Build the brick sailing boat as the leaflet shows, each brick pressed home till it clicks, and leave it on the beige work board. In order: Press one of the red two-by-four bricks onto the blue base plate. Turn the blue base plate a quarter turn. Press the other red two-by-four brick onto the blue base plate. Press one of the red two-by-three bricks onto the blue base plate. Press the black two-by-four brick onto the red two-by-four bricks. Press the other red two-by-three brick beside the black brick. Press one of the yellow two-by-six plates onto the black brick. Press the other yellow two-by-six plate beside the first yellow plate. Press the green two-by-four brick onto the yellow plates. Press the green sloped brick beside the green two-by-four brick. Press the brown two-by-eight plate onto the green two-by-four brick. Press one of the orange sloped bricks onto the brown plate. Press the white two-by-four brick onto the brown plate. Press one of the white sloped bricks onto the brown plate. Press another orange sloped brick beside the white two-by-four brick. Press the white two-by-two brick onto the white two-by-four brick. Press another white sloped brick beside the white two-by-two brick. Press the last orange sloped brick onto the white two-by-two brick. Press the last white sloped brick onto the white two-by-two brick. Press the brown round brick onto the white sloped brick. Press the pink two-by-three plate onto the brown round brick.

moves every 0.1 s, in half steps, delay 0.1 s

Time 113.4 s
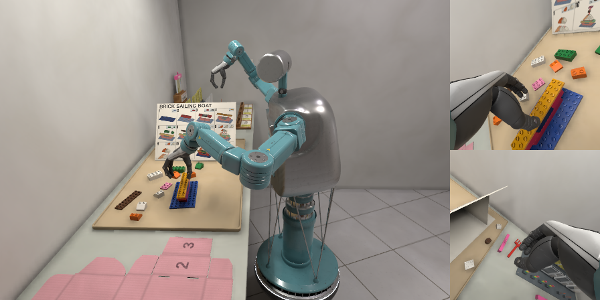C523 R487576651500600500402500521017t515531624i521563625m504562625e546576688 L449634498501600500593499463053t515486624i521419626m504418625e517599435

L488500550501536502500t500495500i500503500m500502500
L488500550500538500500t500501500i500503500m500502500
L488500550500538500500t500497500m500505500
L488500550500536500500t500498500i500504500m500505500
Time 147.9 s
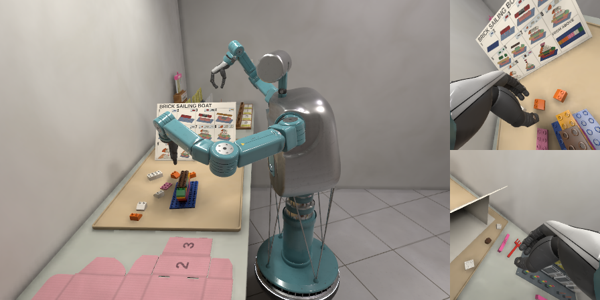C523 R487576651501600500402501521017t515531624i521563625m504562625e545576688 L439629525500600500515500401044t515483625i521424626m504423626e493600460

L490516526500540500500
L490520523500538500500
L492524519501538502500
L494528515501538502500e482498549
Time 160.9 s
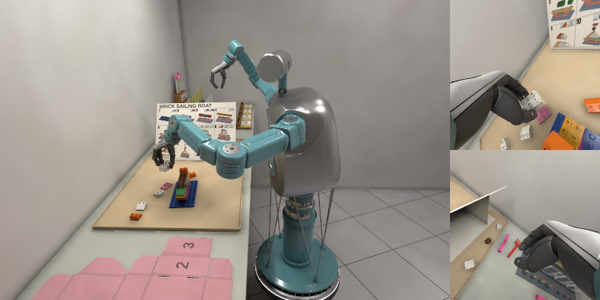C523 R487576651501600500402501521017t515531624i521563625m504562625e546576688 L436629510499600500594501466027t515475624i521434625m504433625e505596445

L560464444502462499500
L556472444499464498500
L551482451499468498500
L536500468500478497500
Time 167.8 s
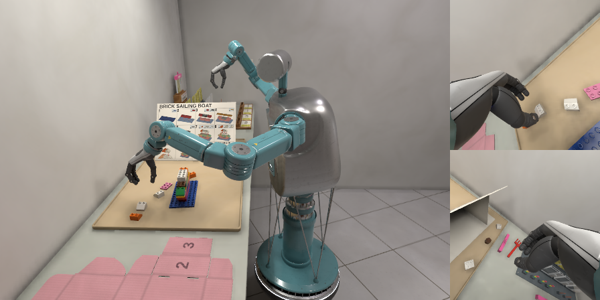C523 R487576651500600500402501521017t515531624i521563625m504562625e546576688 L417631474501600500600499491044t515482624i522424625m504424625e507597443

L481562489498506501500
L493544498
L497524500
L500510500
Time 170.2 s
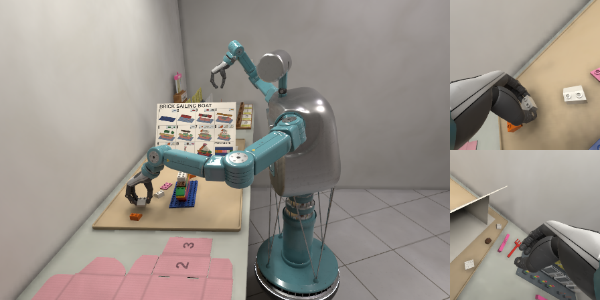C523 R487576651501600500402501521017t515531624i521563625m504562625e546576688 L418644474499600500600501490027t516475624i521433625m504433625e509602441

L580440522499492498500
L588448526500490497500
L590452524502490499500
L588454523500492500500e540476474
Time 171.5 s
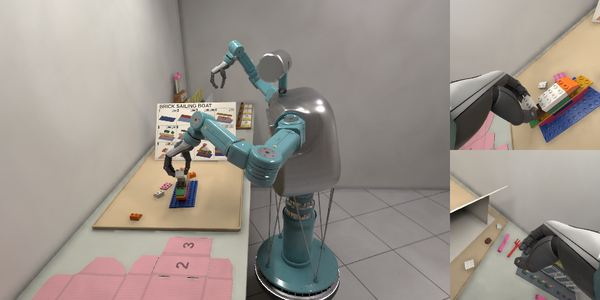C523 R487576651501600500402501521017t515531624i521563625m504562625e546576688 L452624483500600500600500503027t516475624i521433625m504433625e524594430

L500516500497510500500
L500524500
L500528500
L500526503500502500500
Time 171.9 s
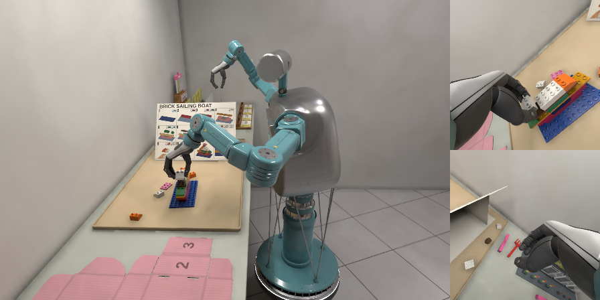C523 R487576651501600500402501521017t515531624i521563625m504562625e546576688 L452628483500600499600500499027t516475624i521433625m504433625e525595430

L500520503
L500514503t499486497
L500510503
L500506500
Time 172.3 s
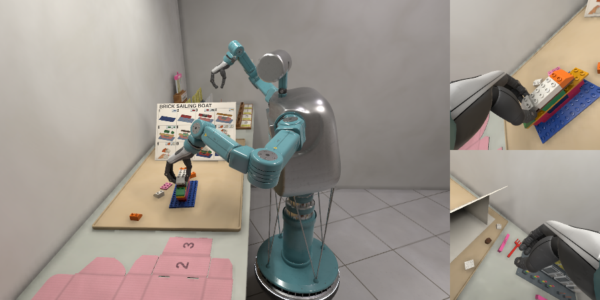C523 R487576651501600500402501521017t515531624i521563625m504562625e546576688 L452632484500600499600500498027t515475624i521433625m504433625e526596430

hold
hold
L502518499t500482495i500511497m501508497
L504530499t502470489i499519494m501512496
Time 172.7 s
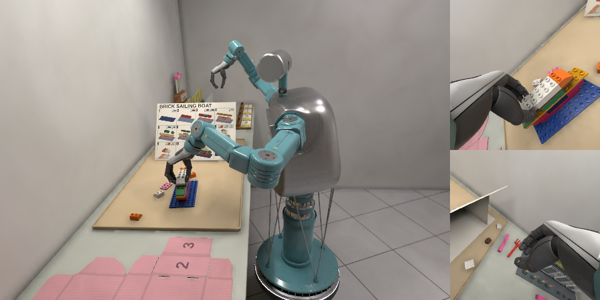C523 R487576651501600500402501521017t515531624i521563625m504562625e546576688 L452632484500600499600500498027t515475624i521433625m504433625e526596430

L504528499t504462484i499524491m501514495
L503522500500500497500t505462483i499525490
L500512500
L500502500
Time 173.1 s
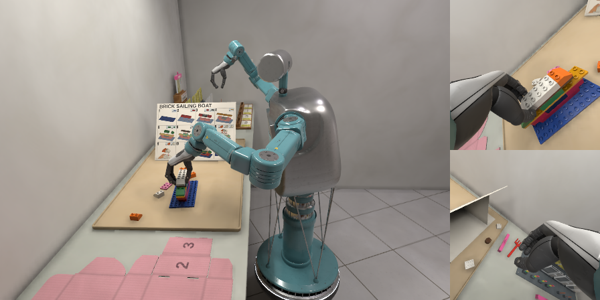C523 R487576651500600500402500521017t515531624i521563625m504562625e546576688 L452633484498600499600502498025t515473624i521433625m504433625e526596430

L498496501
L498492501
hold
L500494500
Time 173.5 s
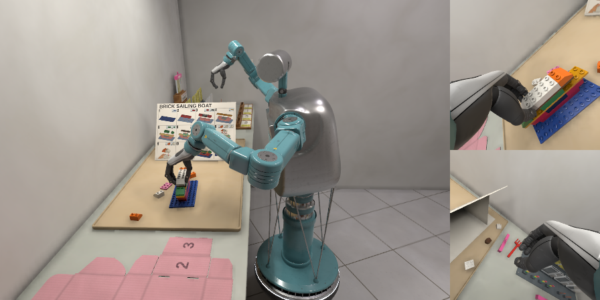C523 R487576651501600500402501521017t515531624i521563625m504562625e546576688 L452632484500600499600500498025t516473624i522433625m504433625e526596430

hold
hold
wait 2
L500502500t501480494i499513496m500508497
L500506500t501500500i500501500m500501500
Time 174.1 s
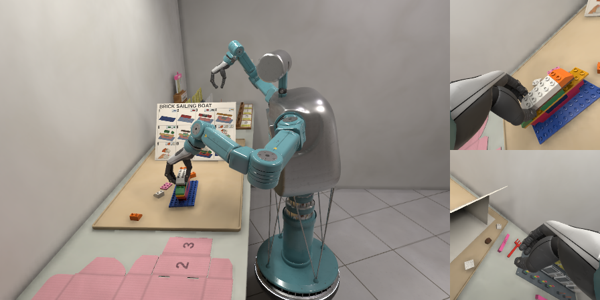C523 R487576651501600500402501521017t515531624i521563625m504562625e546576688 L452632484500600499600500498025t516473624i522433625m504433625e526596430

Lt500501500i500499500m500499500
L500498500t500499500
L500480500t500499500i500499500m500499500
L498460497500502500500t500500499i500499500m500499500
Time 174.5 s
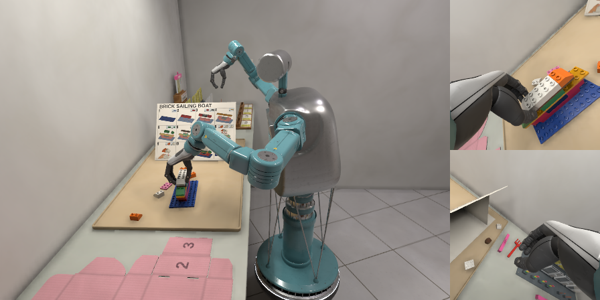C523 R487576651501600500402501521017t515531624i521563625m504562625e546576688 L452632484500600499600500498030t516476624i522431625m504432626e525596430

L484440489500504500500t500507499i500492500m500493500
L471434479500506500500t500509500i500490500m500492500
L446466463500508500500t500507500i500494500e483488508
L425508449500510500500t500502501i499499500e482498509
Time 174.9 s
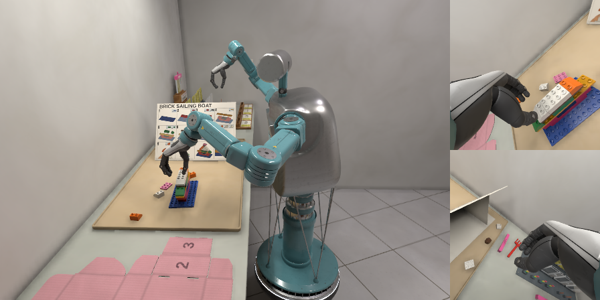C523 R487576651501600500402501521017t515531624i521563625m504562625e546576688 L448620481499600499600500495043t516482624i522423625m504425626e523593431

L419538444500510500500
L422552444500510500500
L424558445501508502500
L424558447501508502500
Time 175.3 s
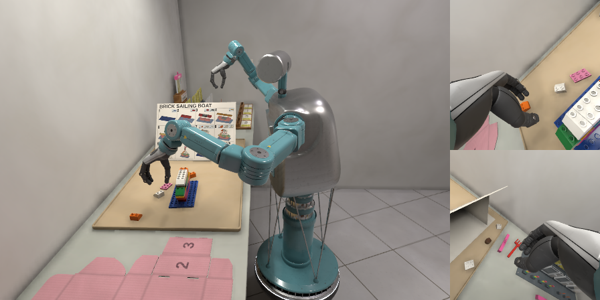C523 R487576651500600500402500521017t515531624i521563625m504562625e545576688 L431628469501600500599499487044t516483625i521424625m504424626e517596435

L431552452498508501500
L441546460498506501500
L454534470500504503500
L469526479500504503500
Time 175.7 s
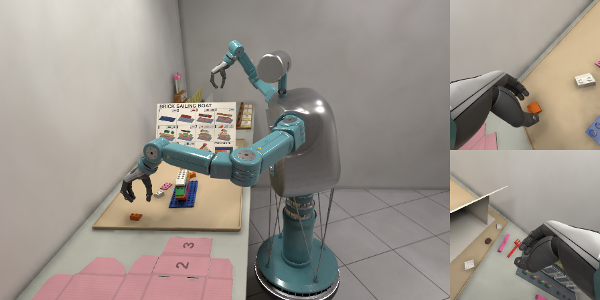C523 R487576651500600500402500521017t515531624i521563625m504562625e545576688 L417638459501600500598499482044t516483625i521424625m504424626e509600441

L484512489
hold
L500500500
hold
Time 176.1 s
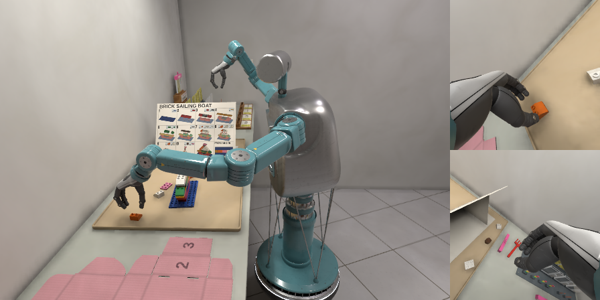C523 R487576651501600500402501521017t515531624i521563625m504562625e545576688 L414641457499600500598501481044t516483625i521424625m504424626e508600442

L500506500
L500522500
L500540500
L500544500500498500500
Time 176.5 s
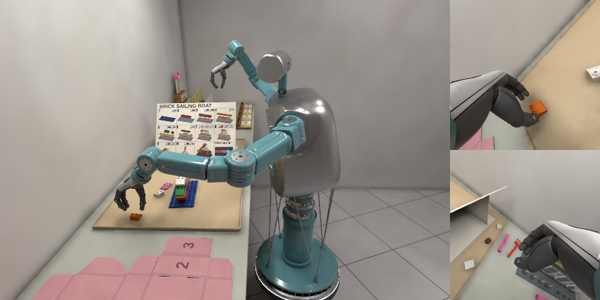C523 R487576651501600500402501521017t515531624i521563625m504562625e545576688 L414645457499600500598501481044t516483625i521424625m504424626e508602442

L500538500t500496500i500502500m500503500
L500528500t500494500i500505500m500506500
L500520500t500494500
L500510500t499495500i500505500m500506500
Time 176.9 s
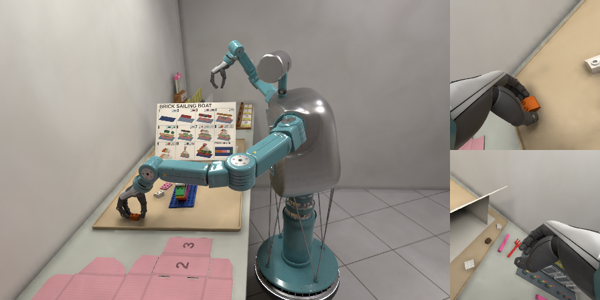C523 R487576651501600500402501521017t515531624i521563625m504562625e545576688 L414652457500600500598500482035t516478625i521428625m504428626e508605442

Lt499495500i500505500m500506500
Lm500506499
Lt500494499i500505500m500506499
Lt500498499i500505500m500500499
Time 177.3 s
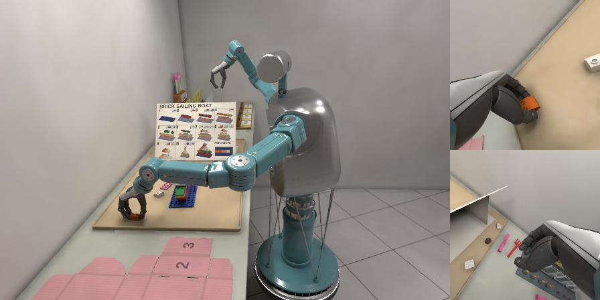C523 R487576651500600500402501521017t515531624i521563625m504562625e545576688 L414652457500600500598500482029t515477625i521432625m504433626e508605442

Lt500492498i500502499m500502499
Lt500486497i500505498m500503499
L500498500t501481496i500507498m500506499
L502478503t501483496i500508498m500506498
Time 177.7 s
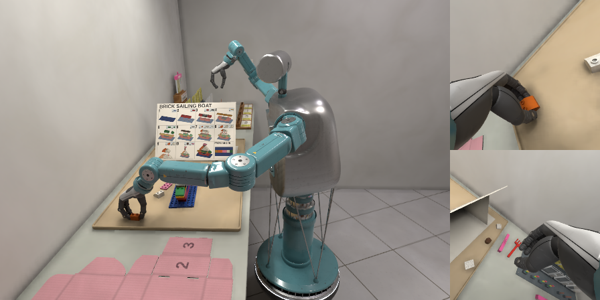C523 R487576651501600500402501521017t515531624i521563625m504562625e545576688 L414652457500600500598500481027t515475624i521433625m504433626e508605442

L507456510500498500500e505476494
L524442527500494500500
L543438550500492500500
L554444564500492500500
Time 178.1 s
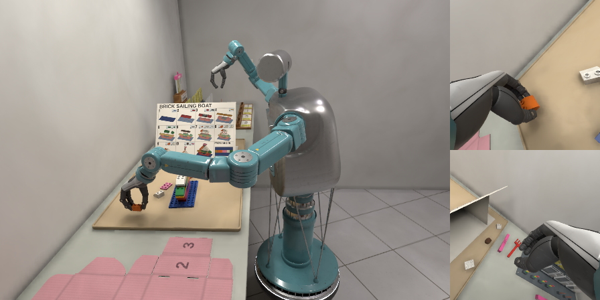C523 R487576651501600500402501521017t515531624i521563625m504562625e546576688 L419641463500600500599500485027t515474624i521433625m504433626e512600439

L559450570502492499500
L562454574500492497500
L562456574500490500500
L562456574500490500500
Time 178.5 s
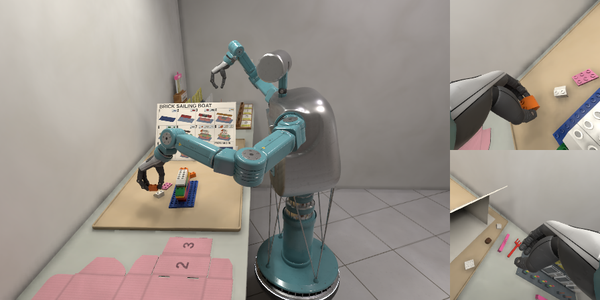C523 R487576651501600500402501521017t515531624i521563625m504562625e546576688 L432631479499600500600501492027t515474624i521433625m504433626e516597436

L562456574502492499500
L563458575500492497500e486476511
L562464574500492497500
L553478565502492499500
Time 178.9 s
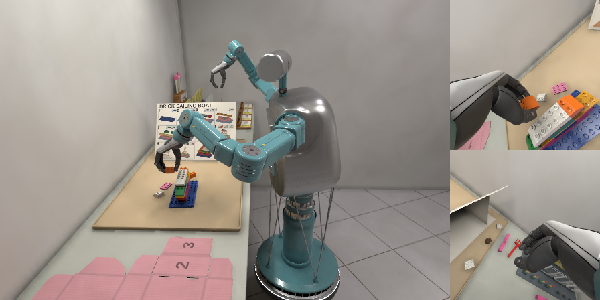C523 R487576651501600500402501521017t515531624i521563625m504562625e546575688 L446622494499600500600501498027t515474624i521433625m504433626e513593437

L542496551502494499500
L526512530
L511522514500498500500
L504518505
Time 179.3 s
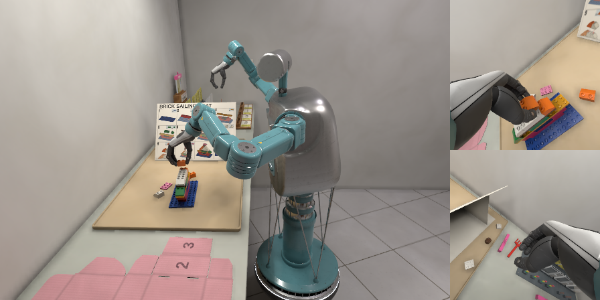C523 R487577651501600500402501521017t515531624i521563625m504562625e546576688 L452623502499600500600501502027t515474624i521433625m504433626e511593439

L500508500500500497500
L500502500
L500500500500500500500
hold
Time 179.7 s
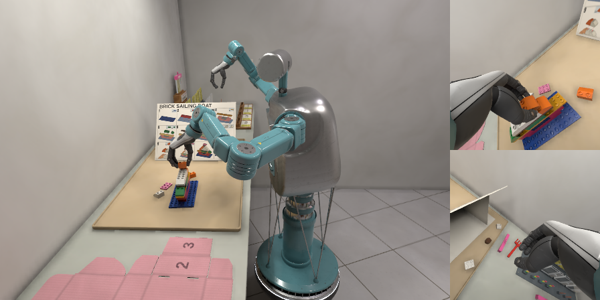C523 R487576651501600500402501521017t515531624i521563625m504562625e546576688 L452624502500600500600500502027t515474624i521433625m504433626e511593440

hold
L500508500500504503500
L498516501498508504500
L498518501498506504500
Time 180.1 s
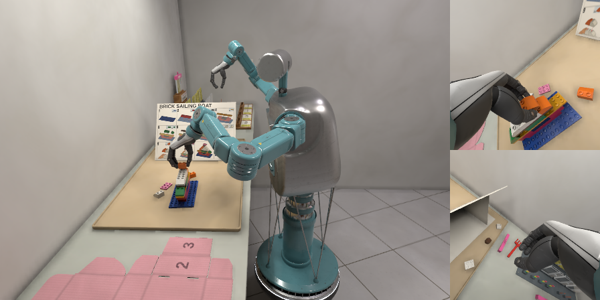C523 R487576651501600500402501521017t515531624i521563625m504562625e546576688 L452626502498600499600502499027t515474624i521433625m504433626e511594439

L500512500
L500508500
hold
L500504500
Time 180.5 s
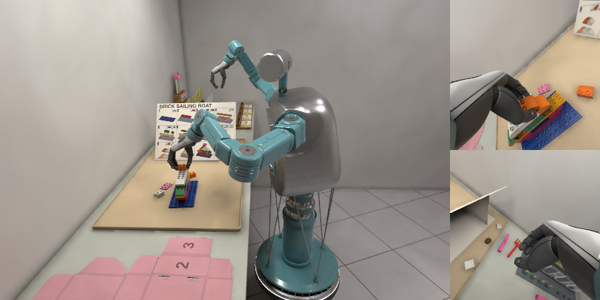C523 R487576651501600500402501521017t515531624i521563625m504562625e546576688 L452627502497600499600503498026t515474624i521433625m504433625e512595439

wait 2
L503500500
L503498500500500503500
L501502502
L500504500t501486497i499510498m500507498
